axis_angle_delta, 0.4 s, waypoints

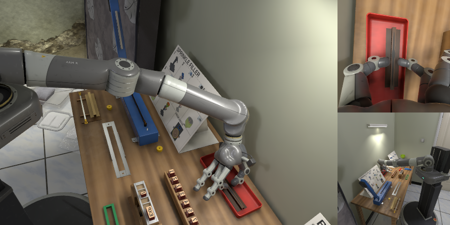R 388 -678 27, -35 -25 -90, -80 59 15, 18, tips 0 -22 157, 30 124 158, 0 19 160, -30 124 158. Base. Camera -217 -700 868, 67 32 -67, 48 -88 6

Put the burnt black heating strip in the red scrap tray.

position: -0.3 0.6 4.9; gripper: 1.8; thumb: 0.0 0.0 0.0; index: 0.0 0.1 -0.1; middle: 0.0 0.0 0.0; ring: 0.0 0.0 0.0
base: 0.0 0.0 0.0
